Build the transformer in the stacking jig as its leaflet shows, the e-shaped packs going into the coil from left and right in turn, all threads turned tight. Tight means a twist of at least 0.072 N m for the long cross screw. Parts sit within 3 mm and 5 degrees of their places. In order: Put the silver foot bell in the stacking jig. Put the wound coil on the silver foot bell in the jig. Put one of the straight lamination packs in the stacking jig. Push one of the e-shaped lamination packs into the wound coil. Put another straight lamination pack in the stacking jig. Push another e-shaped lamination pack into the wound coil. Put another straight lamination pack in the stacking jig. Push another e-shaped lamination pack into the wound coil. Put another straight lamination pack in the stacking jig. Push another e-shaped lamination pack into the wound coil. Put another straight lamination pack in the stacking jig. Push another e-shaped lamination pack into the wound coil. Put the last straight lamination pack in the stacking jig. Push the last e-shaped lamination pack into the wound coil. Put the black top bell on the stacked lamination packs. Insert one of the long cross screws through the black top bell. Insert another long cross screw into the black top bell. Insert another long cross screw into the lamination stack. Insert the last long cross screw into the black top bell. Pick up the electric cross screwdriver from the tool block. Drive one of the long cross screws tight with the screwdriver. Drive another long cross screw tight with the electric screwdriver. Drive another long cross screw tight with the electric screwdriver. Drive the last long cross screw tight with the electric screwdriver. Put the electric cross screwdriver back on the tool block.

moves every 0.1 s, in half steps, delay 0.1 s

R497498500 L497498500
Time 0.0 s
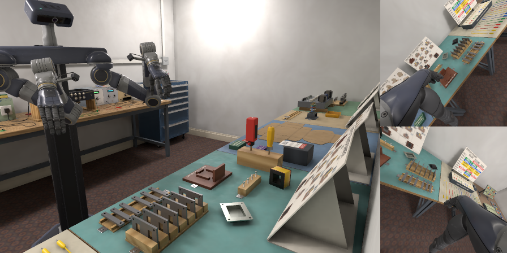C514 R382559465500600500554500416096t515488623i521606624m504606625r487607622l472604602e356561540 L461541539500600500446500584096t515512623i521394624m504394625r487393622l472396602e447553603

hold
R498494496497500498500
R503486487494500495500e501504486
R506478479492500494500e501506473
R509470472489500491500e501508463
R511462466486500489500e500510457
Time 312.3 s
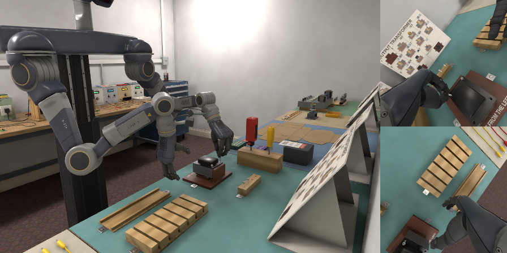C514 R491593454543571556456571444088t515495624i524598625m506599626r490541566l479539559e415576432 L529597489502600504445498584000t515458624i524448625m507447625r490459562l478461557e474562573

L497506500
hold
hold
hold
Lt500502500i500497500m500497500r500500501
Lt500509501i500491501m500492501r500500502l501500502
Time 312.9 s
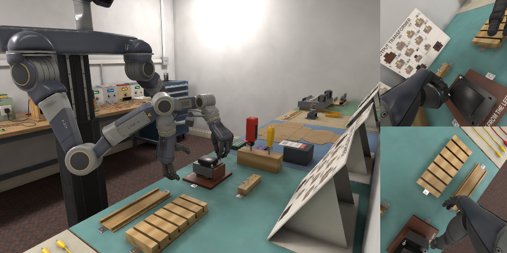C514 R491593454543571556456571444088t515495624i524598625m506599626r490541566l479539559e415576432 L529598489502600504445498584000t515459624i524448625m507447625r490459562l478461557e473563573

Lt500512501i500488501m500489501l500500502
Lt500510500m500491500r500500502l500500502
Lt500506500i500495500r500500502l500500502
Lm500498500
hold
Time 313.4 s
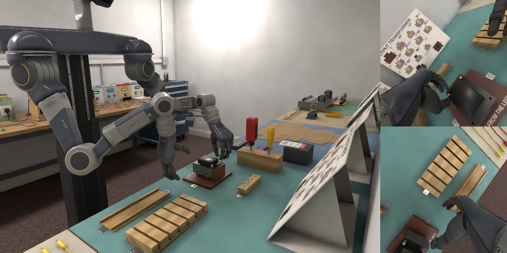C514 R491593454543571556456571444088t515495624i524598625m506599626r490541566l479539559e415576432 L529598489502600504445498584021t515471624i524435626m507435625r490459566l479461560e473563573

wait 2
L502474494
L509452485500498500500
L532458456500488500500e566482470
L556476427497474500500e583486443
L570490410494466501500e583492423
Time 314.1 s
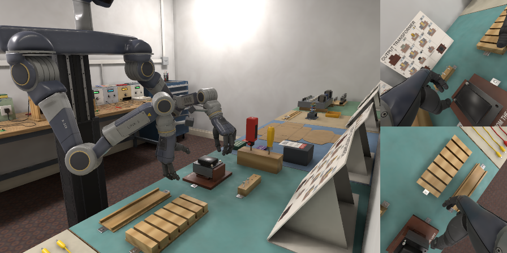C514 R491592455544571556456571444088t515495624i524598625m506599626r490541566l479539559e415576432 L533591485502600504442498582022t515472625i524435625m507434625r490459566l479461560e481560570

L572502411494464501500e571494416
L560528423496470499500e547500423
L548550438496478499500e526506437
L528554464
L512544484
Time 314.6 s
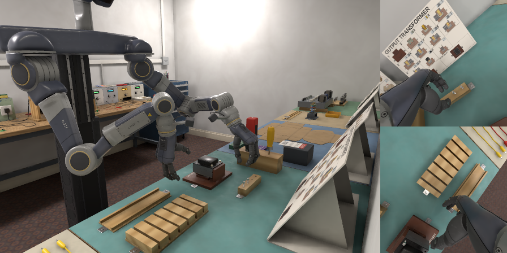C514 R491593454543571556456571444088t515495624i524598625m506599626r490541566l479539559e415576432 L550596463499600501422499563022t515472625i524435625m507434625r490459566l479461560e497559550

L504526495
L500512497
hold
hold
hold
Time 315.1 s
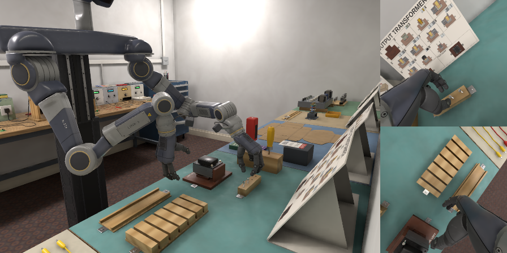C514 R491593455543571556456571444088t515495624i524598625m506599626r490541566l479539559e415576432 L553603461500600500422500562022t515472625i524435625m507434625r490459566l479461560e497561547

L496514502501498498500
L496528502
L494532501
L497526500
L497514500
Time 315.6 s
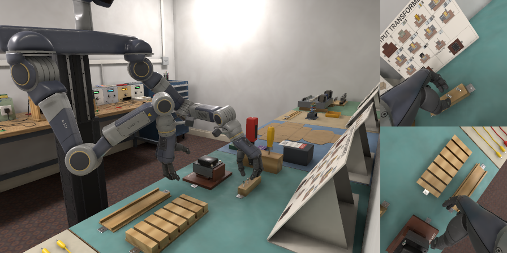C514 R491593454543571556456571444088t515495624i524598625m506599626r490541566l479539559e415576432 L552608461500600500421500561022t515472625i524435625m507434625r490459566l479461560e495563547

hold
L497498500
hold
Lt500495500i500505500m500504500
Lt500494500m500505500
Lt500494500i500506500m500505500
Lt500495500i500506500m500505500
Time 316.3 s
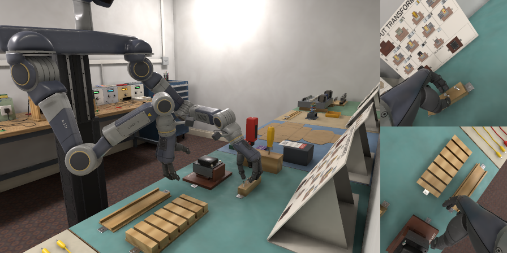C514 R491593454543571556456571444088t515495624i524598625m506599626r490541566l479539559e415576432 L552610461500600500421500561013t515467625i524439626m507438625r490459566l479461560e494564547

Lt500495500i500506500m500505500
Lt500495500i500506500m500505500
Lt500495500i500506500m500505500
Lt500498499i500502499m500501499
L497496500t500497499i499501499m499501499r500500498l500500498
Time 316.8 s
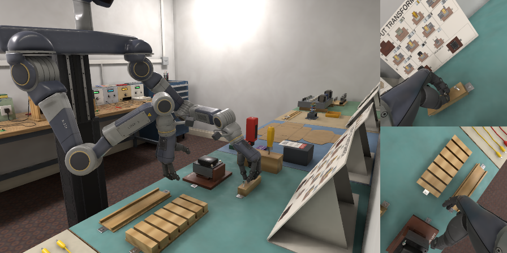C514 R491593454543571556456571444088t515495624i524598625m506599626r490541566l479539559e415576432 L552610461500600500421500561002t515462625i524447626m507444626r490459566l479461560e494564547

L497478500t500497498i499499499
L498456499t500495499i500501500m500503499r500500497l501500498e518482504
L498442499t500496499l501500498e522476504
L494434501e520476503
L488418503e521474506
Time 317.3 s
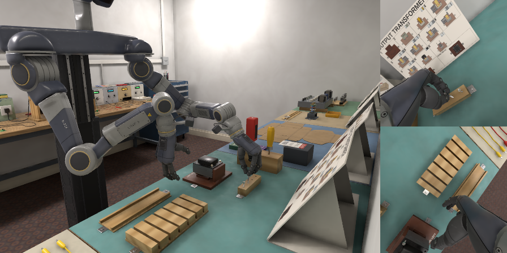C514 R491593454543571556456571444088t515495624i524598625m506599626r490541566l479539559e415576432 L552602461501600500421500561000t515461625i524447626m506444626r490459563l479461557e497561548

L476406512e519472512
L444430530e495492529
L412462548e464516546
L395486557e442532551
L393496559e431536550
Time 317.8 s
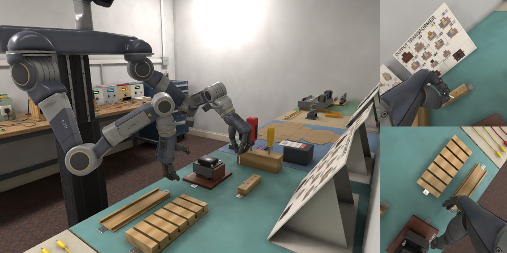C514 R491593454543571556456571444088t515495624i524598625m506599626r490541566l479539559e415576432 L541584467501600500421501561000t515461625i524447626m507444626r490459563l479461557e496558554

L392502558e423534547
L393502556e416528546
L396502556e412520545
L405506550e416508549
L434518532e446488547
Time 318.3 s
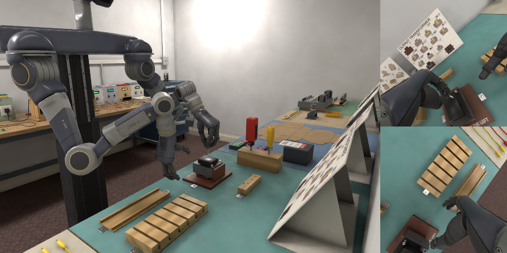C514 R491592454543571556456571444088t515495624i524598625m506599626r490541566l479539559e415576432 L513583483501600500421501561000t515461625i524447626m507444626r490459563l479461557e474566568

L466530514e479474540
L486524505e496480522
Le499494507
hold
hold
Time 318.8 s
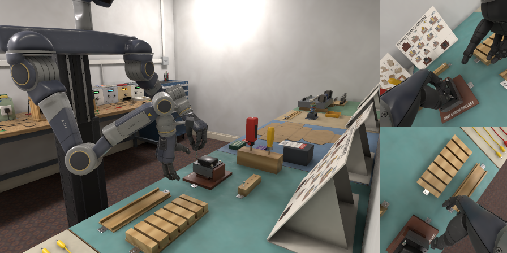C514 R491593454543571556456571444088t515495624i524598625m506599626r490541566l479539559e415576432 L505588488501600500421500561000t515461625i524447626m507444626r490459563l479461557e466563576

hold
hold
L498500499
hold
hold
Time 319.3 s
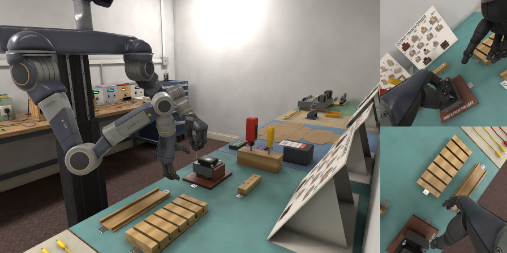C514 R491593454543571556456571444088t515495624i524598625m506599626r490541566l479539559e415576432 L504588488500600500421500561000t515461625i524447626m507444626r490459563l479461557e466563576

L495510504496500502500e491490515
L494520505493500502500e481480528
L495520506494500501500e489478524
L498514503e502482517
L497512500e510486510
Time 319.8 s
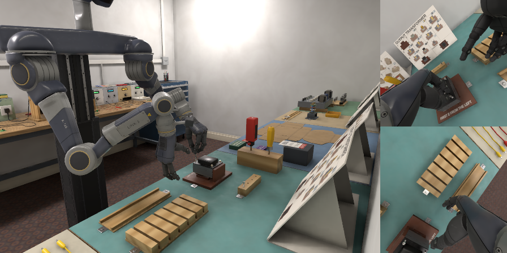C514 R491593455543571556456571444088t515495624i524598625m506599626r490541566l479539559e415576432 L504592489499600497421501561000t515461625i524447626m507444626r490459563l479461557e464559581

L497512498e511486509
L496512499e509486507
L497510500e509486507
L497506500e508492503
hold
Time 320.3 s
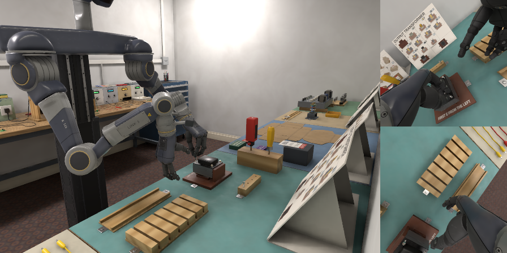C514 R491593454543571556456571444088t515495624i524598625m506599626r490541566l479539559e415576432 L504595488499600497421501561000t515461625i524447626m507444626r490459563l479461557e466555583

hold
hold
Lt500498500m500502500
Lt500501500i500501500m500501500
Lt500501500i500498500m500498500
Lt500502500i500497500m500497500
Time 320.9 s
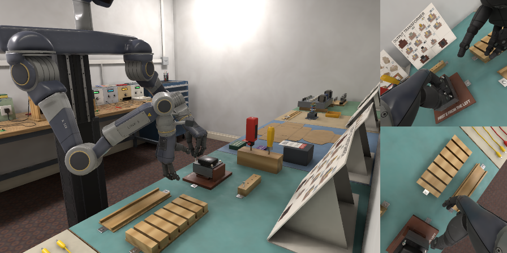C514 R491593454543571556456571444088t515495624i524598625m506599626r490541566l479539559e415576432 L504595488499600497421501561001t515462625i524447626m507444626r490459563l479461557e467555583

Lt500503500i500495500m500496500
Lt500507500i500490500m500493500r500500501l500500501
Lt500508500i500490500m500493500r500500502l500500502
hold
Lr500500502l500500502
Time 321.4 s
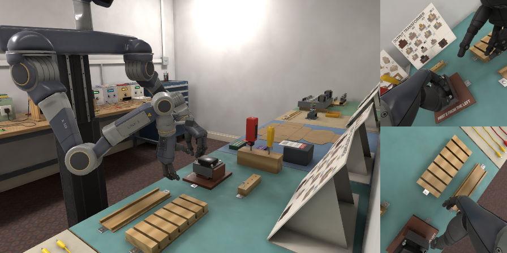C514 R491593454543571556456571444088t515495624i524598625m506599626r490541566l479539559e415576432 L504595488499600497421501561017t515469625i524438626m507436626r490460564l479461558e467555583

Lm500500499
hold
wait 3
L506484492e528490496
L519472482e558482487
L544478463e575494465
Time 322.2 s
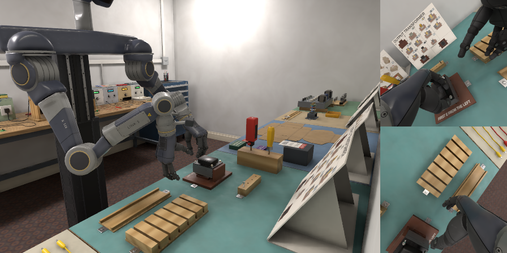C514 R491592455543571556456571444088t515495624i524598625m506599626r490541566l479539559e415576432 L504594488499600497421501561022t515472625i524435626m507435625r490459566l479461559e469554583

L565488446e577512441
L575494436503500500500e570522426
L577494433e569512424
L577494433e568494432
L579496435e566484432
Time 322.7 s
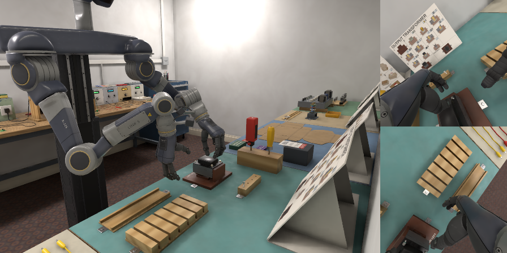C514 R491593454543571556456571444088t515495624i524598625m506599626r490541566l479539559e415576432 L522591474499600498421500562022t515472625i524435626m507435625r490459566l479461559e489556567

L580498436502500497500e560480433
L578506439e552480434
L562530449e530492445
L545552464e511506460
L526552480
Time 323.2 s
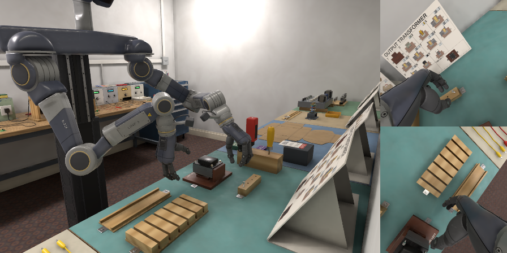C514 R491593454543571556456571444088t515495624i524598625m506599626r490541566l479539559e415576432 L543593457499600500421499562022t515472625i524435626m507435625r490459566l479461559e504551550

L512538491
L504520498
L499508502
L499502502
hold
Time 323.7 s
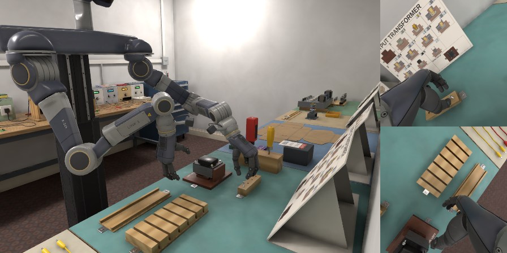C514 R491593455543571556456571444088t515495624i524598625m506599626r490541566l479539559e415576432 L547602454499600500421500562022t515472625i524435626m507435625r490459566l479461559e503554546

hold
L497498500
L497500500
L499514502501500498500
L500528500
L500532500
